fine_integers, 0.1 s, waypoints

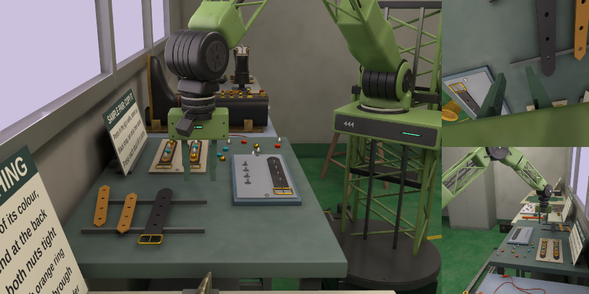R 998 -24 852, -1 0 -100, 62 -78 0, 39. Base. Camera 1618 527 1181, -74 -60 -30, -63 78 0
99778,-2392,85198,-29658,-10309,159,3925,0,0,0

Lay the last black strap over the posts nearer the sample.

106026,-3791,85198,-29669,-10445,-17,3925,-1,-8,-6
